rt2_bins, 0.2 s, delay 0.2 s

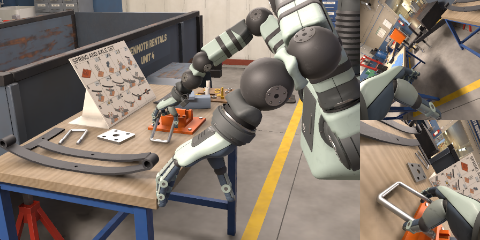R 538 -453 846, 1 -11 -99, 98 -21 3, 63, tips 13 2 104, 20 82 105, 5 73 104, -8 35 48. L 370 422 1058, 0 0 -100, -100 0 0, 81, tips 13 10 103, 18 -89 104, 3 -89 105, -11 -90 102. Base. Camera 330 1003 1388, 10 -94 -34, -99 -10 -3

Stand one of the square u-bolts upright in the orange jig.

0 129 132 133 114 132 128 103 128 128 128 128 127 128 128 128 128 128 129 127 128 128 128 128 128 128 0 128 128 128 128 128 128 128 128 128 128 128 128 128 128 128
